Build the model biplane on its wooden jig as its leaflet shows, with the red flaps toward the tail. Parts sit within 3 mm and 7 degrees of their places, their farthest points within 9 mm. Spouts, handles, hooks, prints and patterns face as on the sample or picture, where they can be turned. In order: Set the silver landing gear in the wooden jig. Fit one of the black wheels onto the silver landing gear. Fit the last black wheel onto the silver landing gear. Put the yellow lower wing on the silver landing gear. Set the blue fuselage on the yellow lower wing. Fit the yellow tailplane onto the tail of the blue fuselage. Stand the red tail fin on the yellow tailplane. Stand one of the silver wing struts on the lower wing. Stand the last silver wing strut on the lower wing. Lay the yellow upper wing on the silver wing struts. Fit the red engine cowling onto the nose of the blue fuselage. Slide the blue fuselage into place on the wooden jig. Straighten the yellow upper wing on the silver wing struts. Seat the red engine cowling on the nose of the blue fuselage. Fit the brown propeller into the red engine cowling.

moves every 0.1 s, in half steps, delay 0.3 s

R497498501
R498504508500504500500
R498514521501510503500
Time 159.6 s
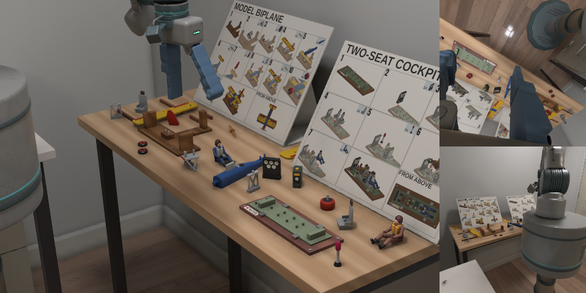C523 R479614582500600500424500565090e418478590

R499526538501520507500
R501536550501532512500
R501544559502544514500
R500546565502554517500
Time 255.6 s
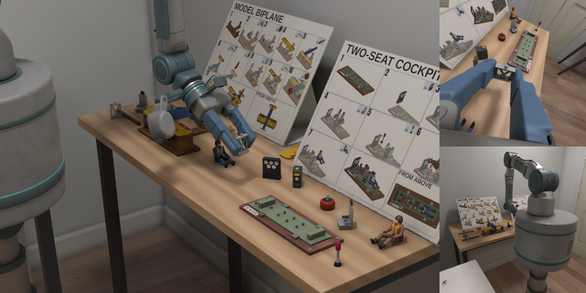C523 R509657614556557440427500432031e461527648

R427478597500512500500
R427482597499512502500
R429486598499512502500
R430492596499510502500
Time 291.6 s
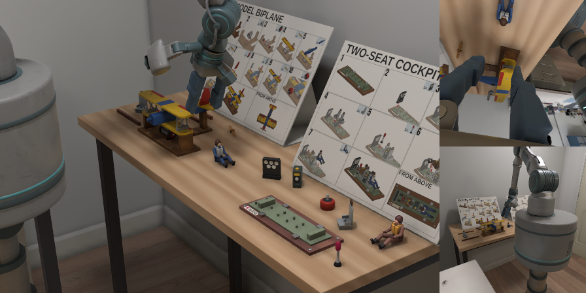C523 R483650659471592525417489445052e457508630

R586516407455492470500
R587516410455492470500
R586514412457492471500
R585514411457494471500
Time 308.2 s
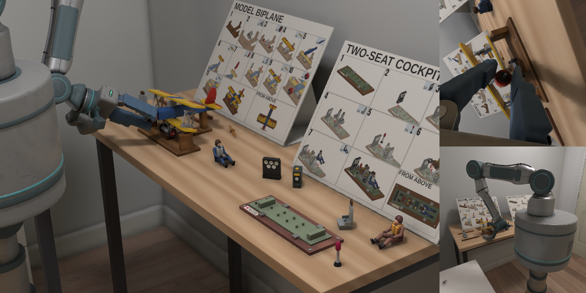C523 R454666682585547523448572546030e411550701

R499498497
hold
hold
R499498497498506504500
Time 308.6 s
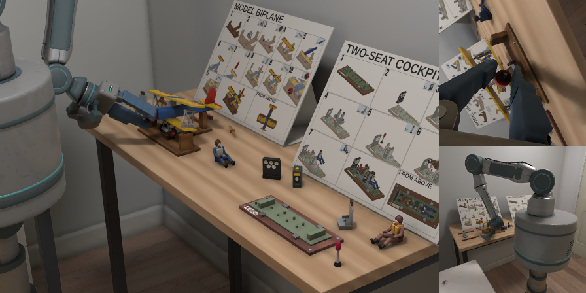C523 R453666682584552514448571547030e408543701

R499496497496510507500
R498496499494514508500
R498496499493516510500
R496496498493516510500
R498496499493516510500
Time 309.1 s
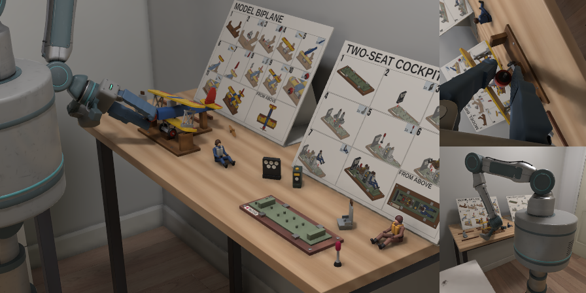C523 R453665682583554510448571548030e407540700

R498496499493514510500
R498496499494512508500
hold
R503498499
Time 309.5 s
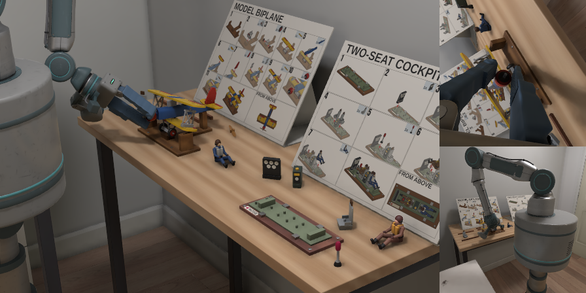C523 R452665682581559499449570550030e405534699

hold
hold
R503500499
hold
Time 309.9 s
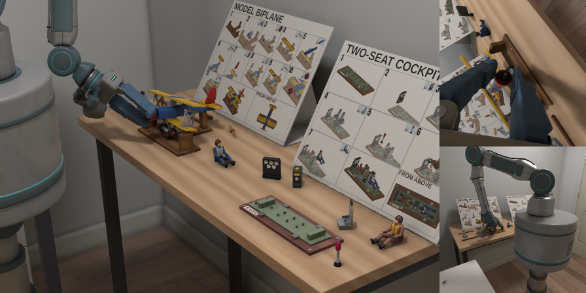C523 R452665682578563491450570551030e405531698

hold
hold
hold
hold
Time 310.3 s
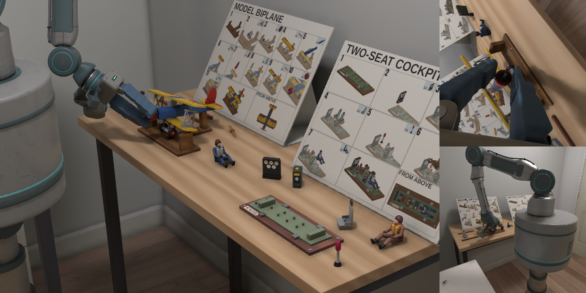C523 R452665682578562491450570551030e405531698

R503498499
hold
R504498500
hold
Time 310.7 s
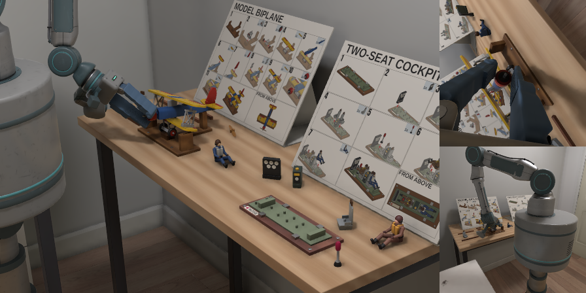C523 R452665682578562491450570551030e405531698

hold
hold
R503500499
hold
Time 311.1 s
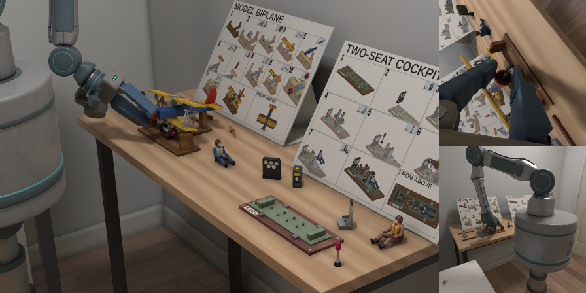C523 R453665683578562491450570551030e405531698

R504500502
hold
R504500500
R506500501
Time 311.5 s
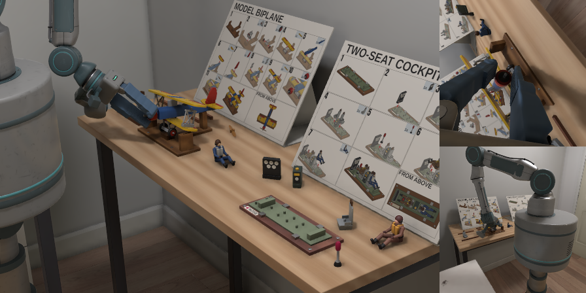C523 R453665683578562491450570551030e405531698

hold
hold
R503500499
hold
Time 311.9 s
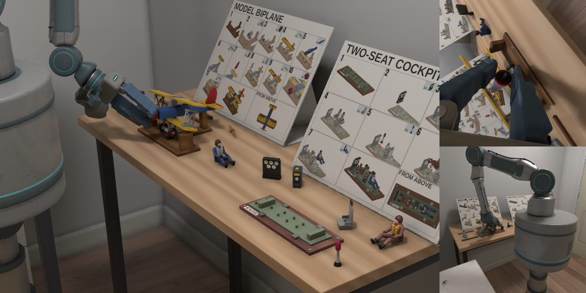C523 R453665683578562491450570551030e406531698

hold
R503500499501500503513
hold
R503500499500500500500
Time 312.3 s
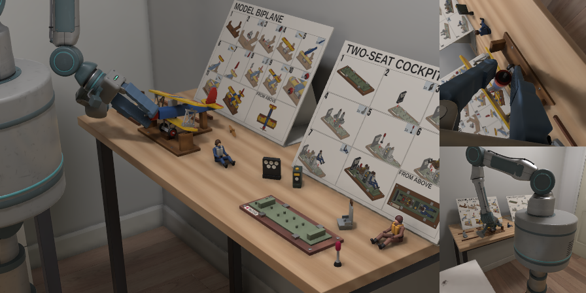C523 R453665683578562491450570551030e406531698

hold
hold
hold
R499498497
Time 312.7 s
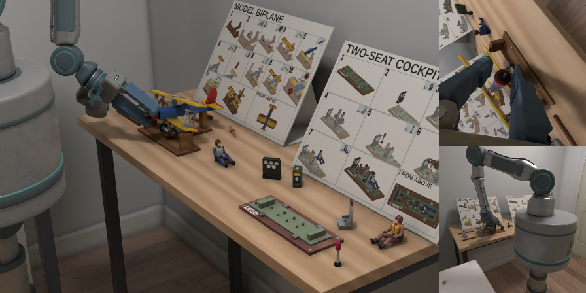C523 R454665683577563491450570551043e406531698

R498500499
hold
R498500499
hold
hold
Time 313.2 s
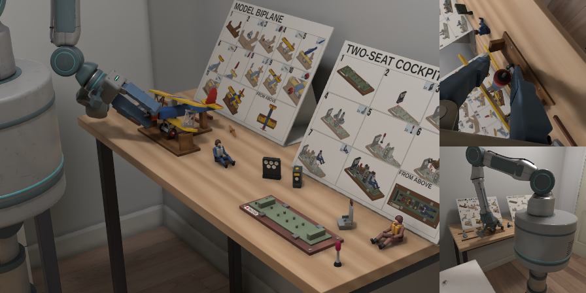C523 R453666683577563491450570551043e406531698

hold
R497498496
R493498496
R486496493
R477490488
R468480483501500503500
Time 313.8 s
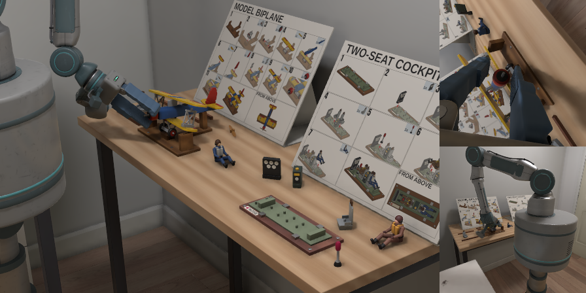C523 R453666684577563491450570551043e406532698

R466468482502504505500
R477444488505508512500
R493424496507514522500
R519416507510520532500
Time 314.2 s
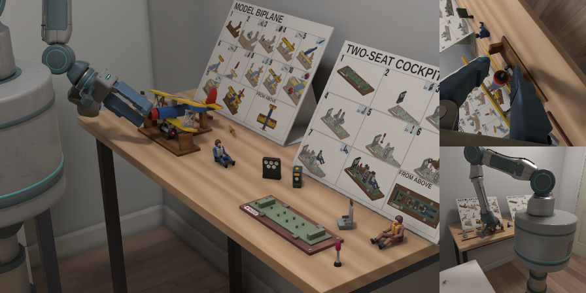C523 R447663681577564491449569551043e402530699

R539424520511524540500
R552444529511524540500
R554466535512522538493
R550484533510520532500
